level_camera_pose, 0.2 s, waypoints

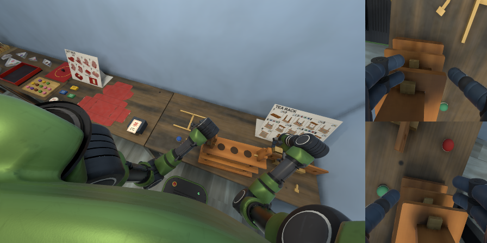R 539 687 204, 18 97 -13, 3 -14 -99, 66, tips 0 -42 145, 12 40 146, -12 41 146. L 127 700 312, 0 100 -1, 25 1 97, 54, tips 0 36 145, 12 -35 147, -12 -35 146. Base. Camera 1720, 0 86 51, 100 0 0
R635672301518597487503486401066t500500500i500500500m500500500 L532675328500600499525501597054t500500500i500500500m500500500 B500500500

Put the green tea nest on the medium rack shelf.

R635675307532593484531474409066m500501500 L522682333497600491504509600065t500506500i500494500m500494500
